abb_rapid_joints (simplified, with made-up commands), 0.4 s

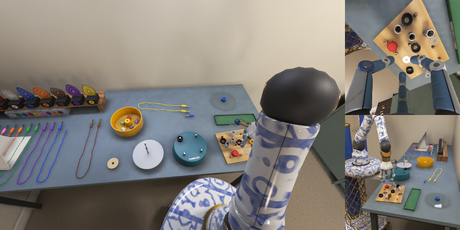R joints -20 27 -36 120 25 41 8, 443 -65 108, 0 1 -100, 77 -63 -1, 42, tips 0 -29 147, 25 14 147, -25 15 147. Torso joints 586. Base. Head 19 52. Camera 11 175 753, 58 20 -79, 32 -95 0
MoveAbsJ [-19.8,26.6,-35.5,119.8,24.7,41.0,7.5], v10, fine, tool0;
g_MoveTo 41.7;
Set_thumb [0.0,-28.8,146.8];
Set_index [24.9,14.2,146.6];
Set_middle [-25.2,14.6,147.2];
Set_torso [585.7];
Set_base [0.0,0.0,0.0];
Set_head [18.8,52.1];

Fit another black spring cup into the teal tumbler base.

MoveAbsJ [-5.8,33.7,-32.8,112.3,27.5,41.9,-4.2], v300, fine, tool0;
g_MoveTo 41.9;
Set_thumb [0.0,-28.2,146.8];
Set_index [25.5,14.6,146.5];
Set_middle [-25.3,14.7,147.1];
Set_base [0.0,0.1,0.0];
